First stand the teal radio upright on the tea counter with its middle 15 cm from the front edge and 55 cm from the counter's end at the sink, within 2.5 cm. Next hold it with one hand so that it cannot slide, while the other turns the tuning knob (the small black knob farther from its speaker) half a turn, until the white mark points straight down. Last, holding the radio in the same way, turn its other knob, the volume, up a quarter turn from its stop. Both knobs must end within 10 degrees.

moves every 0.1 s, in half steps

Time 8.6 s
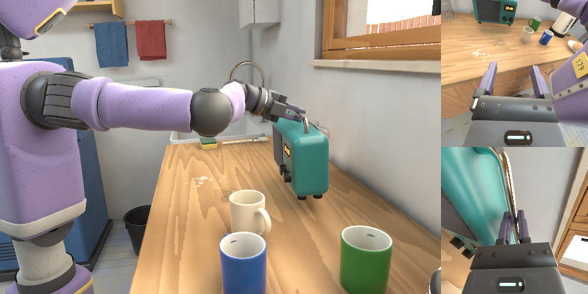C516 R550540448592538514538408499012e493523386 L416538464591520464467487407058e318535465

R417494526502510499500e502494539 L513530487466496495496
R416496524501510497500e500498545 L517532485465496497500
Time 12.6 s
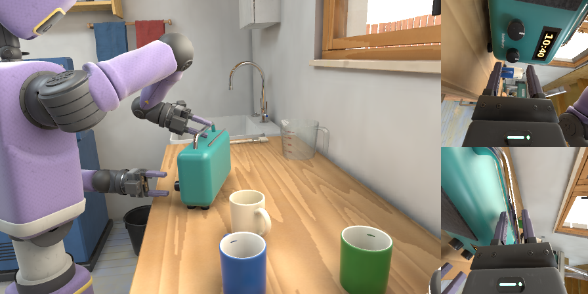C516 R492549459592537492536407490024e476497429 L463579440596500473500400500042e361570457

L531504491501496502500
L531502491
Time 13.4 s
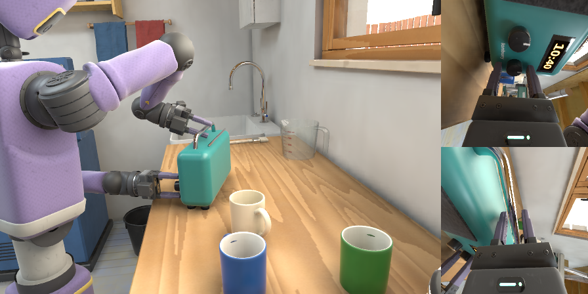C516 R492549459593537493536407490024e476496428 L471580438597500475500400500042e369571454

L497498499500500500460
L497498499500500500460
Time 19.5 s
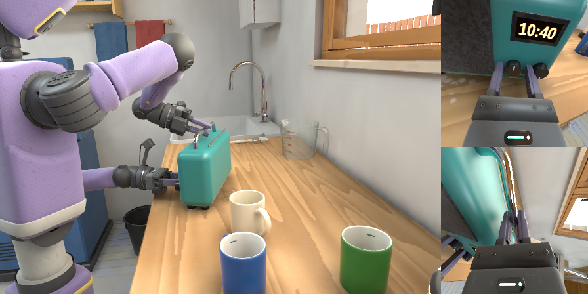C516 R492549459592537493537407491011e476497428 L474580449597500475475500403037e373572450

hold
hold
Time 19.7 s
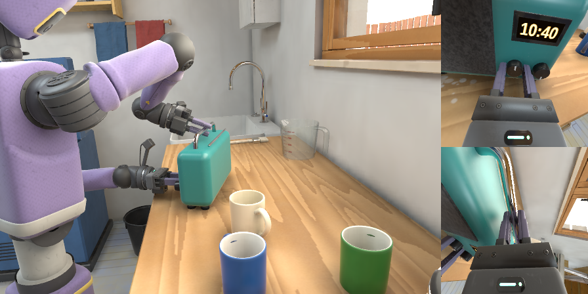C516 R492549459592537493537407491011e476496428 L474580449597500475475500403028e373572450

hold
hold
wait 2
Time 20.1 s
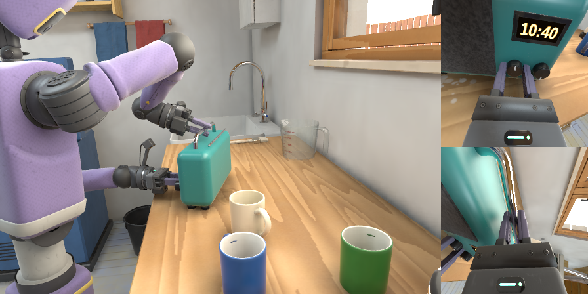C516 R492549459593537493537407491011e476496428 L474580449597500475475500403027e373572450

L496498496521502494500
L496498496546502488500
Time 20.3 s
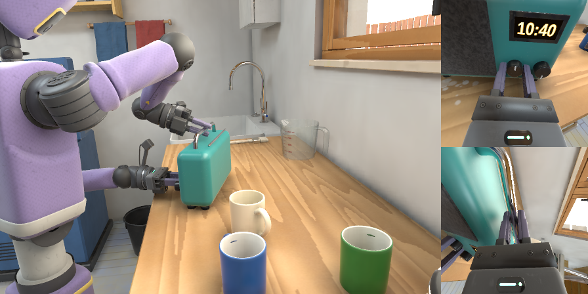C516 R492549459593537493537407491011e476496428 L474580449597500475475512404027e373572449

L496498496571500480500
L496498496590500475500
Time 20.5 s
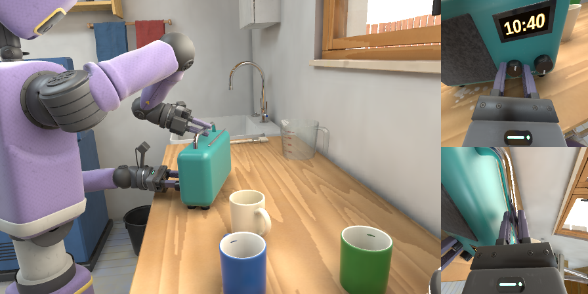C516 R492549459593537493537407491011e476496428 L474580449597500475477541412027e373573448

L496498496598502473500e505502493
L496498496601502474500
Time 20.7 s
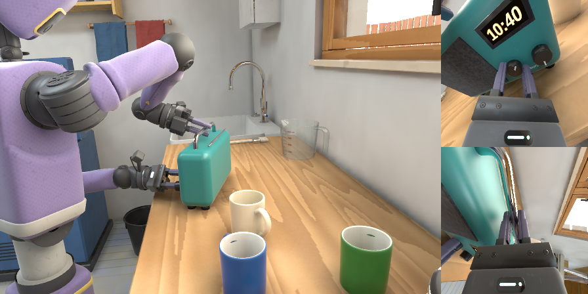C516 R492549459593537493537407491011e476497428 L474580449597500475483573433027e374573447

L496498497601502474500
L496498496596502474500
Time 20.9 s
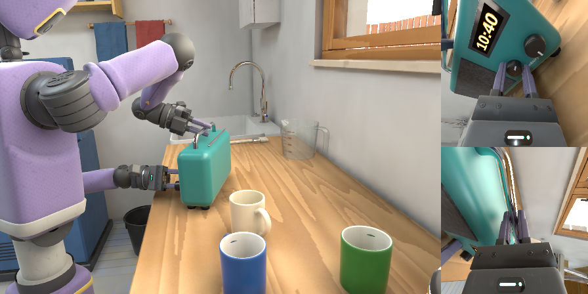C516 R492549459593537493537407491011e476497428 L474580449597500475491593465027e374574445

L496498496579500478500
L496498496557500485500
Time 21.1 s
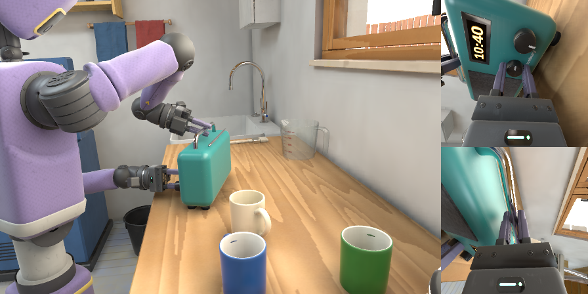C516 R492549459593537493537407491011e476497428 L474580449597500475496599486027e374574444

L496498496531502491500
hold
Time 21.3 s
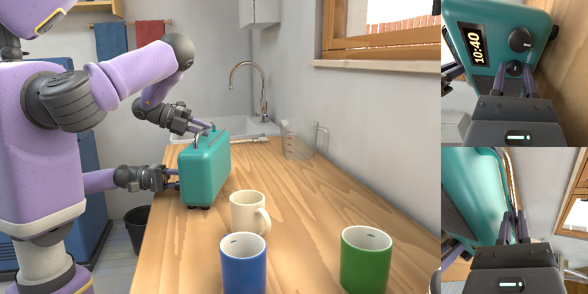C516 R492549459593537493537407491011e476497428 L474580449597500475500600500027e374574444

hold
hold
R497496499500500500512 L496498496500500500515
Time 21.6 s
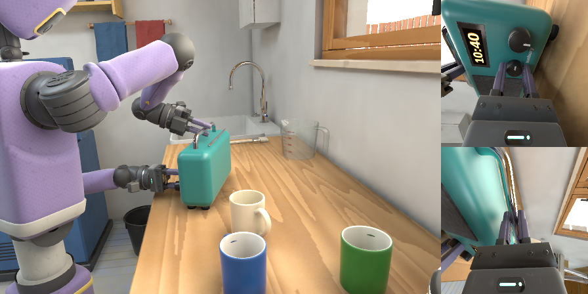C516 R492549459593537493537407491011e476497428 L474580449597500475500600500027e375574444

hold
hold
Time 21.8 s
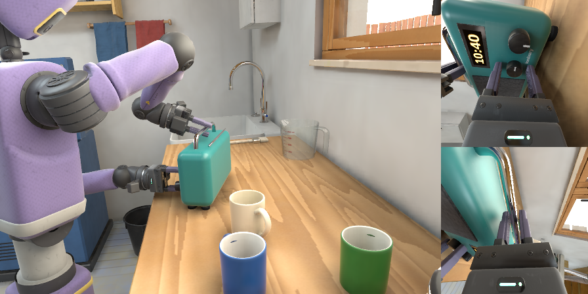C516 R492549459593537493537407491022e476496428 L474580449597500475500600500042e374574443

hold
hold
hold
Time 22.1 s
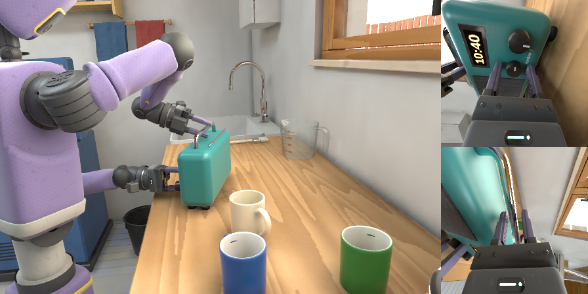C516 R492549459593537493537407491023e476496428 L474580449597500475500600500042e374574443

R496498500 L496498500
R491496500 L492498502
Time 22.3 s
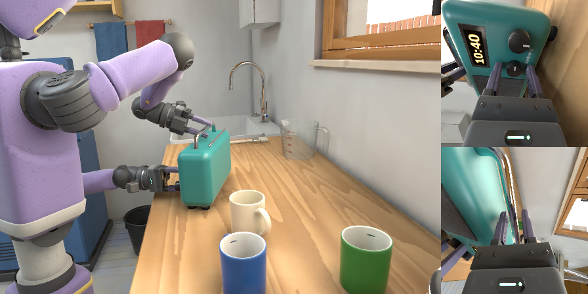C516 R492549459593537493537407491023e476496428 L474580449597500475500600500042e374574444

R482492500 L482496505
R474490502 L473494505
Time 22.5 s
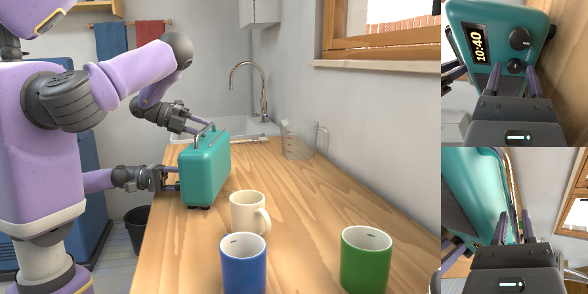C516 R490548459593537493537407491023e475496429 L472579449597500475500600500042e373574444

R465488506501496502506e480490514 L463492507
R454490514503494505500e471482519 L454486512
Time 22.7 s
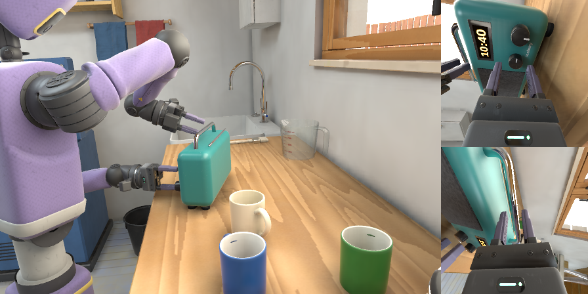C516 R487547460592538495537408491023e473495430 L469579450597500475500600500042e369575444

R450492516504492507516e464482522 L450482512500502500503
R454494519504492507500e464478518 L454480510
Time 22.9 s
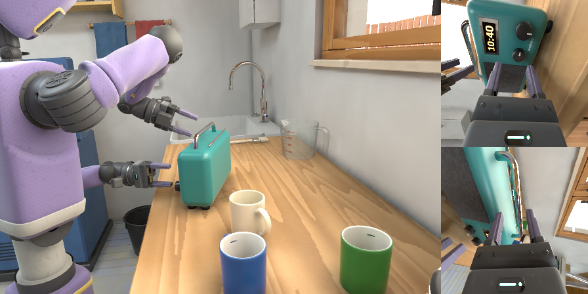C516 R480546462591541499541409491039e470492432 L462577452597501474499600500045e364574446

R462496517504492507506e471484514 L463482507
R474498511504494504500e484492508 L475488504
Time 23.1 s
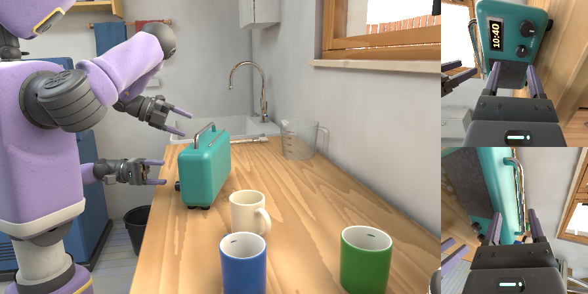C516 R477546464590543501543410491045e466490434 L459575453597501474499600500045e360574447

R487500505502496504500 L487492500
R494500501501498502500
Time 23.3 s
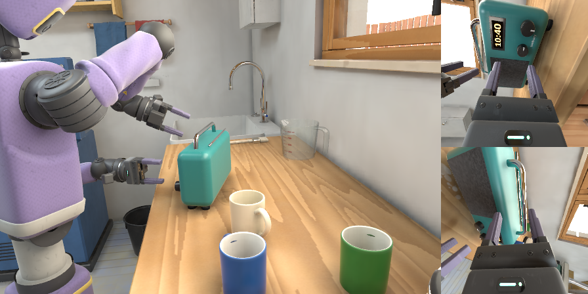C516 R475546465590544503544411491045e465490434 L457575453597501474499600500045e358574447

hold
hold
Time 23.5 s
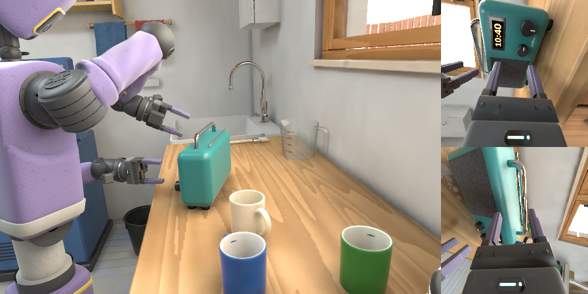C516 R475546465590544503544411491045e465490435 L457575453597501474499600500045e358574447

hold
hold
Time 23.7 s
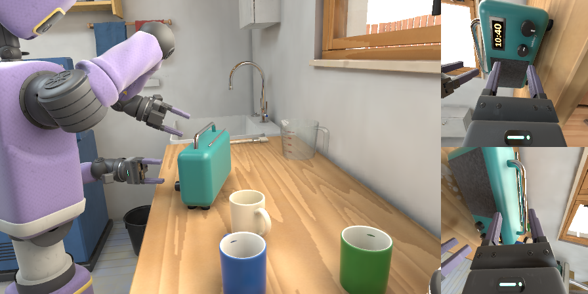C516 R475546465590544503544411491045e465490434 L457575453597500474500600500045e358574447

hold
hold
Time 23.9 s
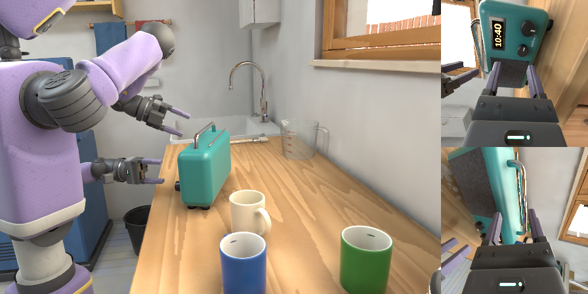C516 R475546465590544503544411491045e465490434 L457575453597500474500600500045e358574447

hold
hold
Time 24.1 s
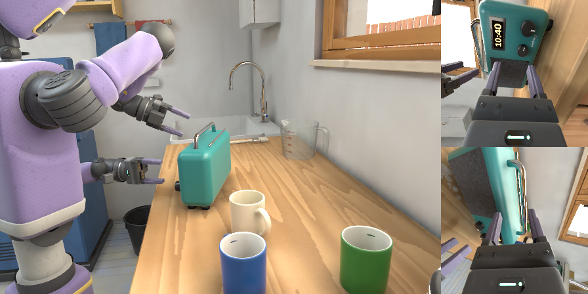C516 R475546465590544503544411491045e465490434 L457575453597500474500600500045e358574447

done
